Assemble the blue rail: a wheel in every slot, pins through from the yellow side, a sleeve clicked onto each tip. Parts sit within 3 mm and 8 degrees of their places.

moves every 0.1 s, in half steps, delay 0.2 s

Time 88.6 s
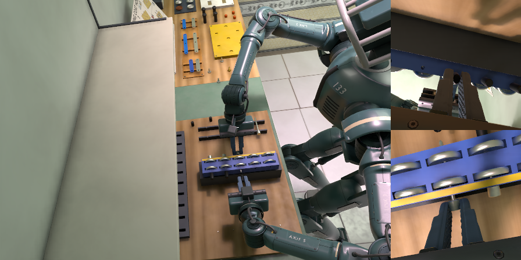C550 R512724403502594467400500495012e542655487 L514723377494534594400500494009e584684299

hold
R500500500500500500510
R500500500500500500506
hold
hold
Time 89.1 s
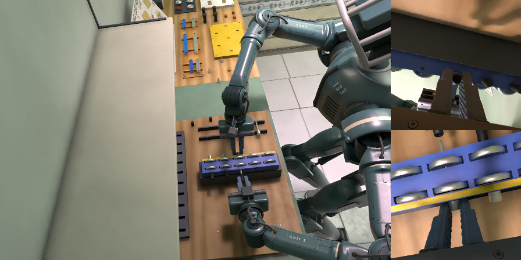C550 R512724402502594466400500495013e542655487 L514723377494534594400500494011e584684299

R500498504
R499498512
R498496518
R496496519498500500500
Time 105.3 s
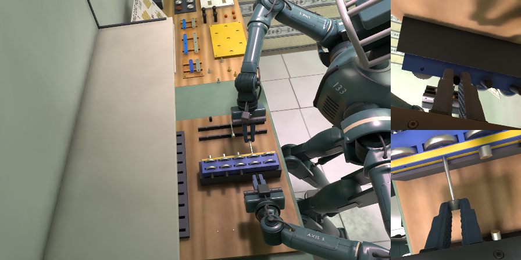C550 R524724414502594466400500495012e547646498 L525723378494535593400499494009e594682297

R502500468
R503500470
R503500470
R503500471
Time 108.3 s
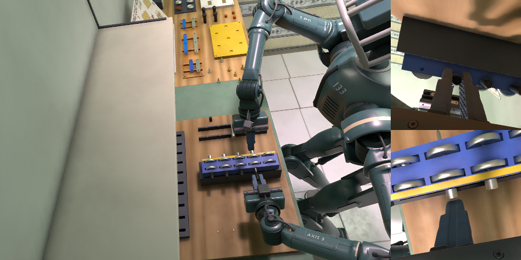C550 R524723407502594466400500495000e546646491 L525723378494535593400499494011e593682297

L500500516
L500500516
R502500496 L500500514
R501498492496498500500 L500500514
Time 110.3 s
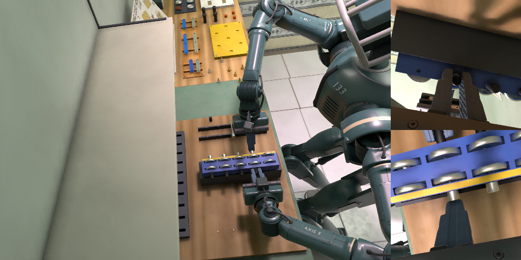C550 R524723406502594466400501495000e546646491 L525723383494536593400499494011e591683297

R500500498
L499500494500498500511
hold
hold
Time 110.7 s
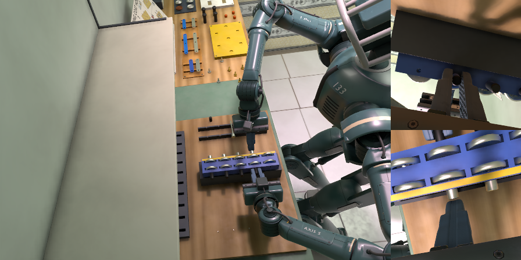C550 R524723406502594466400501495000e546646491 L525723383494536593400499494013e591683297

hold
R500498502 L500500498
R499488510 L501498488
R497476525500498500528 L502494480500500500504
R494474551500492500500 L499480488
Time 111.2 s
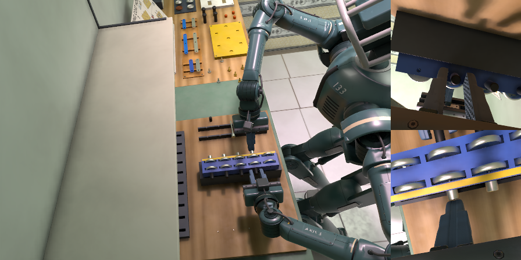C550 R524723406502594466400501495000e546646492 L525723382494536593400499494022e592683297

R489480578502482500500 L495464507
R483490597504464502500 L492452535496502498500
R480500605506444501500 L491450559492506499500
R480506607508426503500 L484460572484510500500
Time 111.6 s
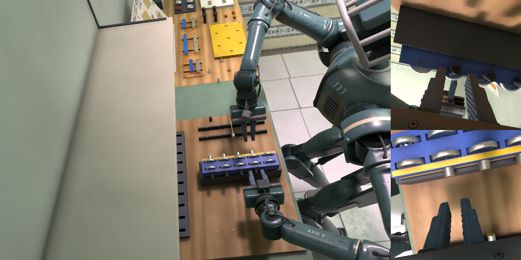C550 R523718416504594467401500489019e548645500 L525719381493536593400499493026e593682297

R480506603511412505500e499522530 L479472577474514501500e410502521
R481504597509404507500e499526528 L475490575464518500500e387492535
R482502591509400507500 L468502574456520503500
R482504587507402509500 L466518572448524504500
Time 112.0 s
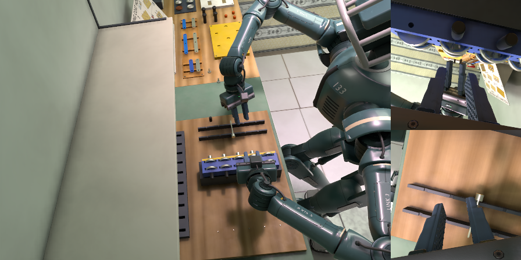C550 R518719440517596479423500436028e548653514 L521711396501549587400499502026e574682302

R483504580505400511500 L466526570445526508500
R485504578503400510500 L465532566441528511500
R486502574501402510500 L463534565439530515500e389448624
R486502574497402510500 L463534565440532519500e407444634
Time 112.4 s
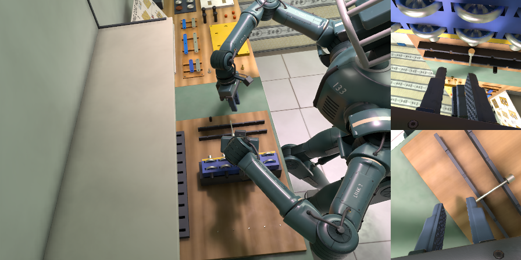C550 R515719456520598495475500403028e548657518 L514714409511574566402499518026e553678314

R487502576497402510500 L463532565440532523500
R487502580495402511500 L463530565445532527500
R487502582493402509500 L463528567447530528500
R486504590493402507500e546516565 L464526569453528530500
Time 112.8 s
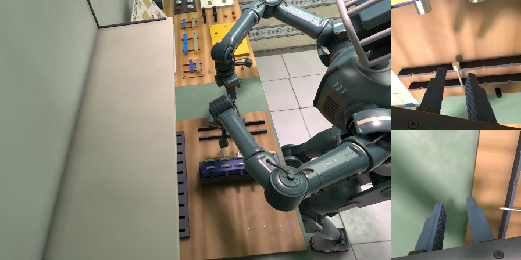C550 R512720472512599506544500410028e552659527 L506721423511596525408500539026e533668342

R485504596491402505500e552518564 L462524573457526529500
R485502600492410503500 L460520573465524526500
R486504604492424503500 L460518573471520524500
R487502598494444501500 L465516566480514516500
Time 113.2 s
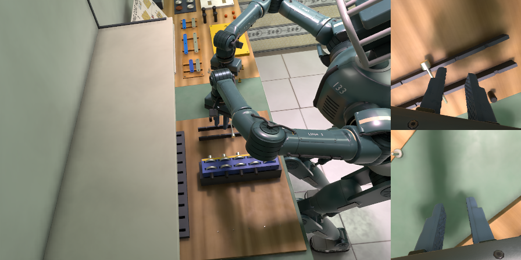C550 R510720490502600505592500460028e561663540 L498726437492599489418500557026e527662372

R488504586496462500500 L472512556489508511500
R489502564500478500500 L481508541495504507500
R493502541 L487506526498502502500
R496500521 L493504513
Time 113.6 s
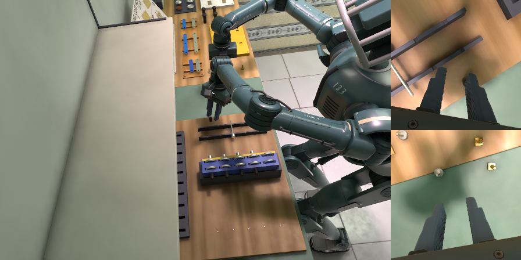C550 R507721510500600500600500502028e570668550 L491729450478594475425500566026e529665395

hold
R500500500500500500500
hold
L500502500
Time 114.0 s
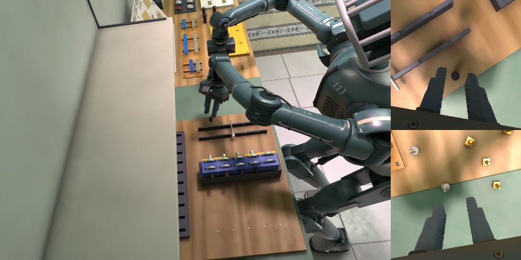C550 R506721516500600500600500506028e572669551 L489729454477594474425500566026e530666400

L498516500
L498532502
L498538502
L498534502502500500482
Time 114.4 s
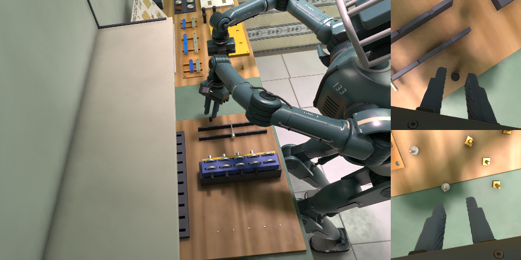C550 R506721516500600500600500506028e572669551 L489732454477594474425500566026e530667400

L500520500
L500508498500500500500
hold
L500500500
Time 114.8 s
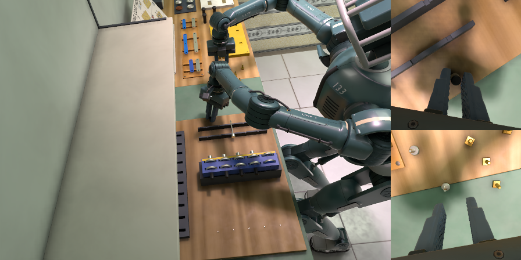C550 R506721516500600500600500506028e572669551 L489737454477594475425500566012e530671401

hold
L500496500
L502484498
L507470489
L524464465506496495500
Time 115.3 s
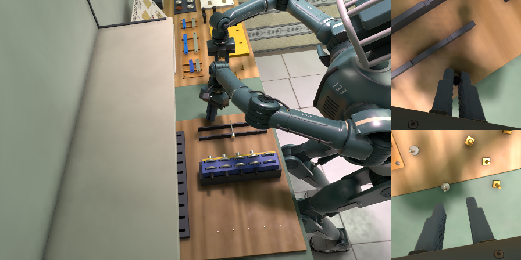C550 R506721516500600500600500506028e572669551 L489737454477594474425500566009e530670400

R500500496 L541468437513492488500
R500500482 L551474418524484481500e483468369
R501502460 L558480411533478474500
R504504431504500500500 L560480410545472469500
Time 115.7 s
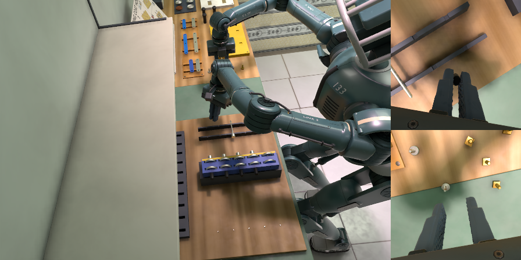C550 R506721516500600500600500506028e572669551 L493731447481596478424499564009e528665390

R506506409506500499500 L559476415552470466500
R506506395510500501500e450482451 L555470417560468465500
R507508388512500501500e443478438 L553464419565464466500
R507506386514500500500e439478427 L551456420569462470500
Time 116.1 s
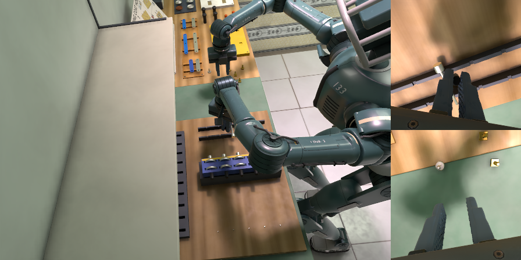C550 R507722503500600503600500506028e566667546 L505726429502600506413498549009e528665355

R507506388516500502500 L549450422572462476500
R507506388516498502500 L549450422572464482500
R507506386518498502500 L549452420571466486500
R507508388516500500500 L549468416563470491500
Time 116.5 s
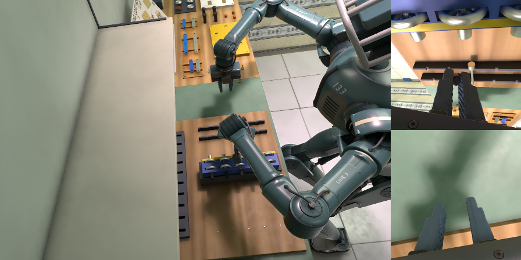C550 R508724480500599513600500505028e553663531 L516718413513583554403499524009e547676319

R507510386516500500500 L548488412556472496500
R507510388514500500500 L546512412542478499500
R507512388514500502500 L544532412532484500500
R506514395510500501500 L541544421518492500500e590492494
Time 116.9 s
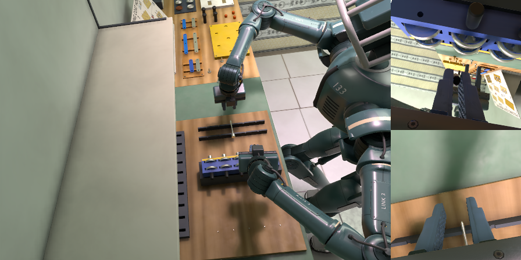C550 R509725456499597526600499506028e543662508 L527711396501549587400499502009e583683299

R507514405506500501500 L537548433508498499500e564498497
R506510429 L526538463
R503508453 L515528490
R499506478 L506516503
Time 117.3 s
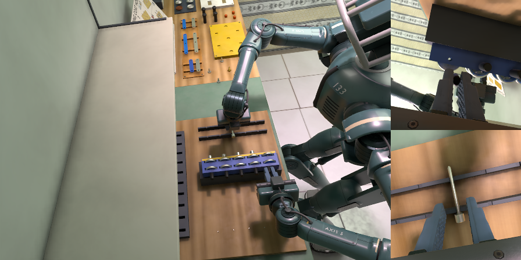C550 R511728434499594534600499505028e539664484 L535719379493534594400500493009e604681297

R501502492500498500500
hold
hold
R499514506
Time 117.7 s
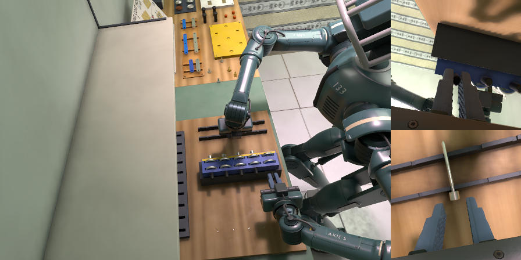C550 R511729428498594534600500506028e540666477 L537723378494534594400500494009e605681297

R497528510
R497534512
R499530512500500500472
R499518508
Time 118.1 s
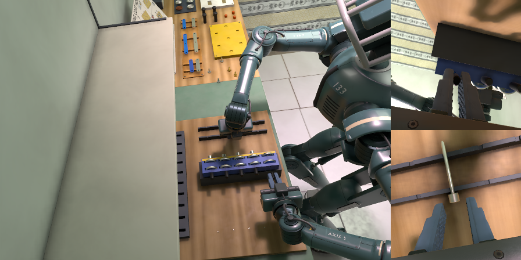C550 R511732429498594534600500506028e539667478 L537723378494535594400500494009e605681297

hold
hold
hold
hold
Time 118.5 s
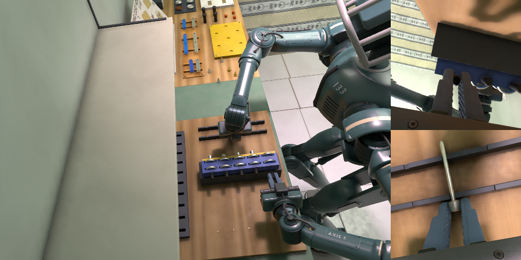C550 R510736431498594534600500506013e539669480 L537723378494535594400500494009e605681297

R502496500
R502484500500504500500
R504470500500512500500
R510464497500538500500
R519468494500568500500e505484491
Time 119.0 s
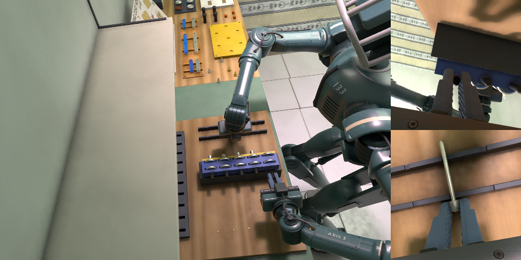C550 R511735431498594534600500505012e539668480 L537723378494535594400500494009e605681297

R525476493500588500500
R526484495500594500500
R522488495500596498500
R520490496500598498500
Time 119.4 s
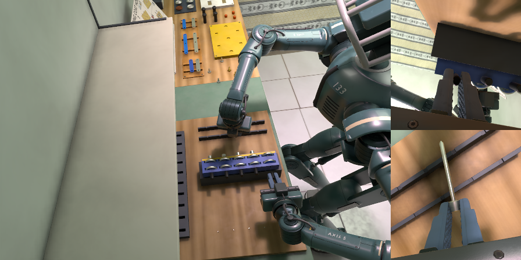C550 R514728429512594532593500463012e539665479 L537723378494535594400500494009e605681297

R522490497500600500500
R520492498500600500500
R520490498500598500500
R520490496502600498500
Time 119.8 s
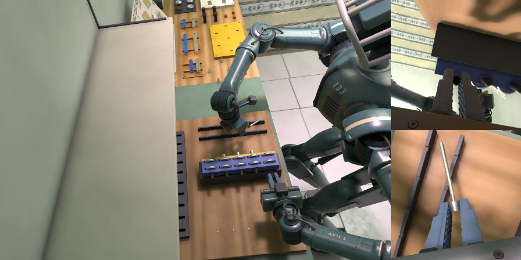C550 R519726429530594516547500412012e539666484 L537723378494535594400500494009e605681297

R520490498502600498500e514472565
R520490498500598500500
R522490497500598500500
R524490495500600500500
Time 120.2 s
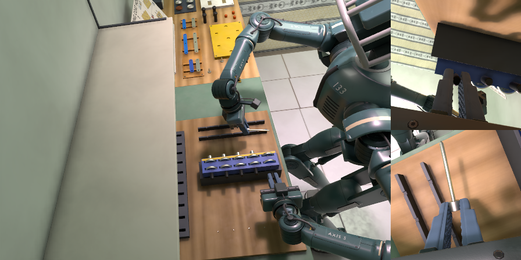C550 R523724428534594492478500403012e540662497 L537723378494535594400500494009e605681297

R524488495500598498500
R528486495500598498500
R531486492500590498500
R535490488500578500500
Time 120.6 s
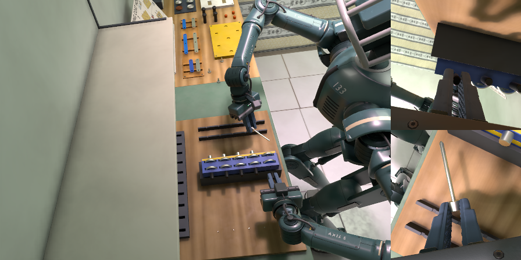C550 R528722427520594472419500441012e546654509 L537723378494535594400500494009e605681297

R526502485500552500500
R516512482500526498500
R505512487
hold
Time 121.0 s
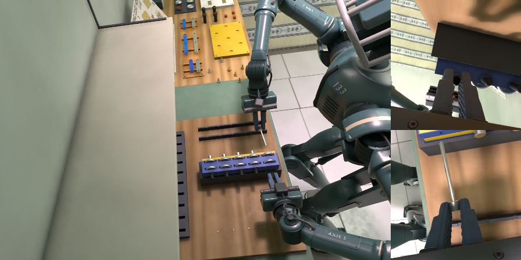C550 R535720425503594466400500491012e553640510 L538723378494535594400500494009e605681297

hold
hold
R502508496 L498504504
R503514490 L499506508
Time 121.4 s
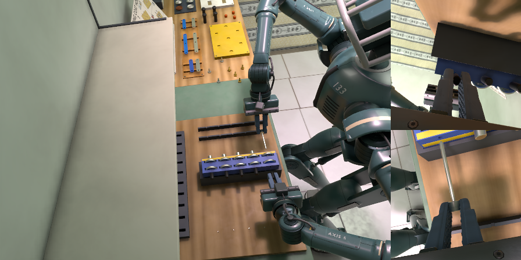C550 R535722423502594466400501495012e553640508 L537723378494535594400500494009e605681297

R502512486502500500500
R500504482
R501500478
R503498471
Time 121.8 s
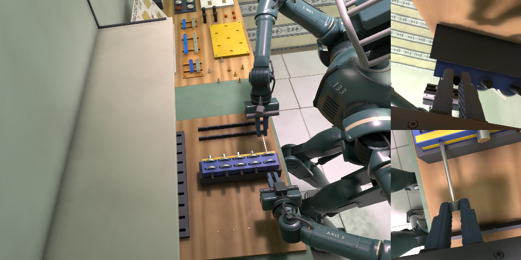C550 R535724421503594466400501495012e552640505 L537723379494535594400500494009e604681297

R502498468
R502500466
R502500468500500500500
R502500468
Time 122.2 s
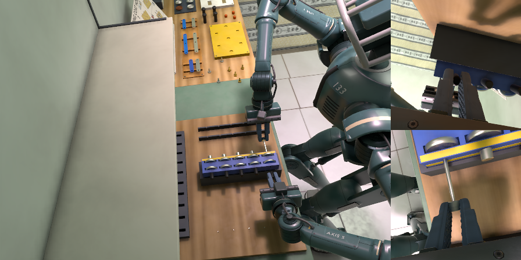C550 R536724415502594467400501495012e551640500 L537723379494535594400500494009e604681297

R502498468
R502500468
R503500470e502494468
R503500473e504492467
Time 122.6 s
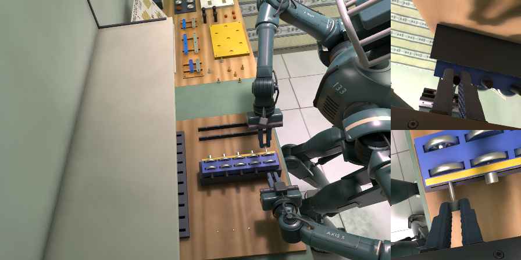C550 R536724408502594467400501495012e550640493 L537723379494535594400500494009e604681297

R502500484
hold
hold
R500500500500500500510
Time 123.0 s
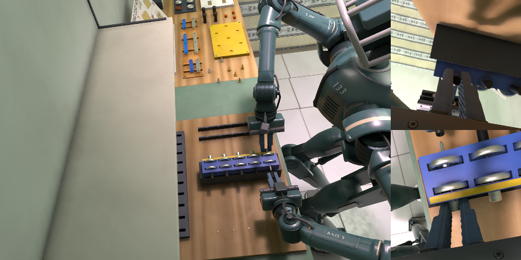C550 R536724404502594467400501495012e550639488 L537723379494535594400500494009e604681297

R500500500500500500506
hold
hold
hold
R499498508
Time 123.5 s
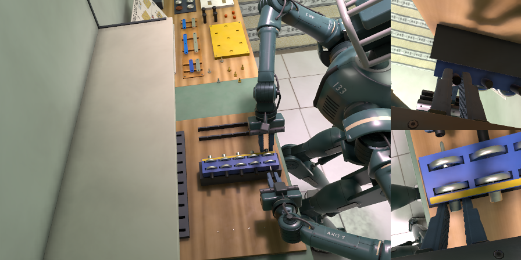C550 R536724404502594467400501495018e550639487 L537723379494535594400500494011e604681297

R498498516
R498496518498500500500
R500498516
R499498510
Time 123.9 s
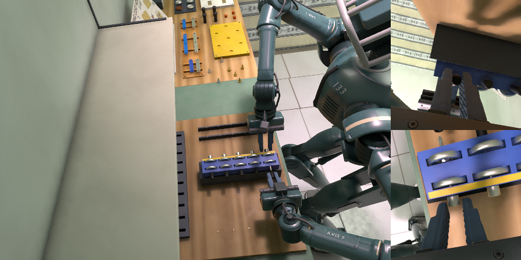C550 R536723406502594466400501495018e550639489 L537723379494535594400500494011e604681297

hold
hold
R500500500500500500481
hold
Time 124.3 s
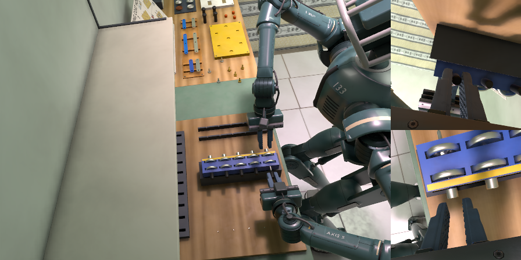C550 R536723408502594466400500495018e550639492 L537723379494535594400500494011e604681297

hold
hold
R500500498 L500500502500500500490
R499500494 L501500506
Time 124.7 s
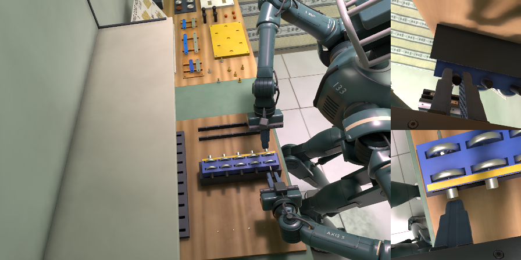C550 R536723408502594466400500495000e550639492 L537723379494535594400500494011e604681297

R501500490 L499500512502500500500
L500500514
L500500516
R500500498 L500500516
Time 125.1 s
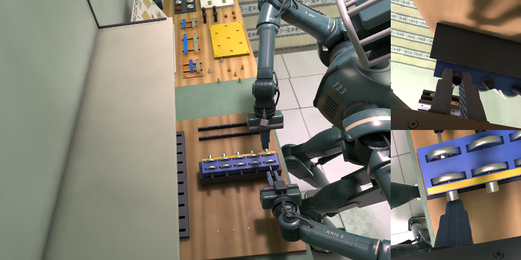C550 R536723407502594466400501495000e550639491 L537723381494534594400500494011e604681297

R500500496 L500500516
R501500494498500500500 L500500514
R503498490496500500500 L501500512
R502498484494500501500 L502500516502502500500
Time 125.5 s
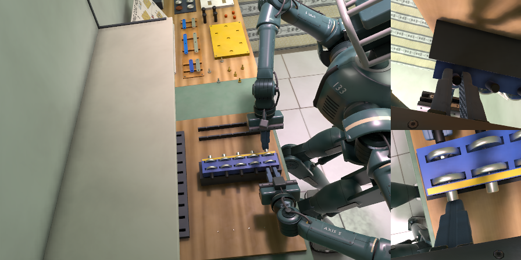C550 R536723407502594466400500495000e550639490 L537723384494534594400500494011e602681297

R502496480492500501500 L502500520
R503496475490498499500 L505502524504504500500
R503494471e501500490 L505500528
R503494470
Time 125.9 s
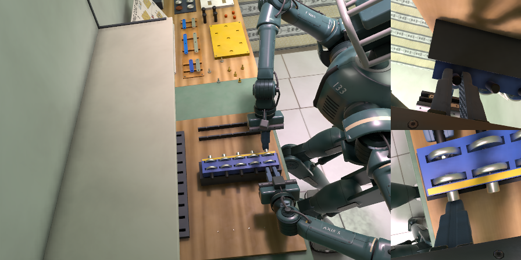C550 R536723406502594465400500495000e550639491 L537723384494534594400500494011e601681297

R503494470490500501500
hold
hold
hold
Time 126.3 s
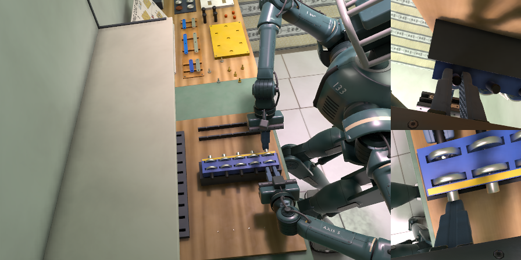C550 R536723406502594466400501495000e551638490 L537723384494534594400500494011e601682297

R502496482492498501500 L504500516502502500500
R501498492496498500500 L503500508
R500500498498500500500 L502500500500500500500
R500502504 L500500496
R500502504498500500500 L499500494
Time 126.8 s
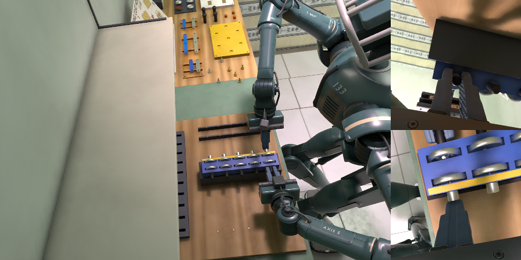C550 R536723406502594466400500495000e551638489 L537723384494534594400500494011e601682297

R498500502500500500500
R498500500
hold
hold
